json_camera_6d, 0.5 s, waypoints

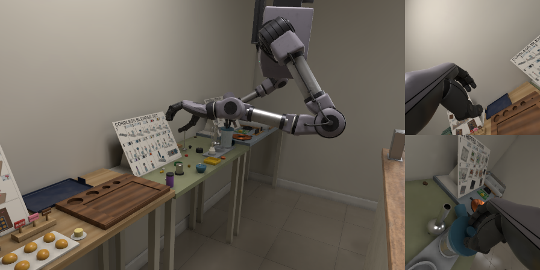R 168 -64 2036, -6 96 27, 25 -25 94, 31, tips 15 25 124, 23 70 125, 5 70 125, -12 41 59, -28 39 53. L -97 -42 1107, -70 65 29, 65 75 -13, 40, tips 15 -19 124, 23 -74 125, 5 -75 125, -13 -75 122, -34 -75 109. Base. Camera 1393, 6 -97 -26
{"right": {"position": [0.168, -0.064, 2.036], "rotation": [-0.967, -0.125, 0.222, 0.247, -0.246, 0.937], "gripper": 0.031, "thumb": [0.015, 0.025, 0.124], "index": [0.023, 0.070, 0.125], "middle": [0.005, 0.070, 0.125], "ring": [-0.012, 0.041, 0.059], "little": [-0.028, 0.039, 0.053]}, "left": {"position": [-0.097, -0.042, 1.107], "rotation": [0.306, -0.096, 0.947, 0.645, 0.753, -0.132], "gripper": 0.040, "thumb": [0.015, -0.019, 0.124], "index": [0.023, -0.074, 0.125], "middle": [0.005, -0.075, 0.125], "ring": [-0.013, -0.075, 0.122], "little": [-0.034, -0.075, 0.109]}, "base": [0.000, 0.000, 0.000]}

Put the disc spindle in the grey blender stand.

{"right": {"position": [0.126, -0.078, 2.032], "rotation": [-0.958, -0.173, 0.229, 0.265, -0.234, 0.935], "gripper": 0.031, "thumb": [0.015, 0.024, 0.124], "index": [0.022, 0.071, 0.125], "middle": [0.005, 0.070, 0.125], "ring": [-0.011, 0.040, 0.065], "little": [-0.027, 0.038, 0.059]}, "left": {"position": [-0.097, -0.042, 1.107], "rotation": [0.306, -0.096, 0.947, 0.645, 0.752, -0.132], "gripper": 0.040, "thumb": [0.015, -0.019, 0.124], "index": [0.023, -0.074, 0.125], "middle": [0.005, -0.074, 0.125], "ring": [-0.014, -0.075, 0.122], "little": [-0.034, -0.075, 0.110]}, "base": [0.000, 0.000, 0.000]}
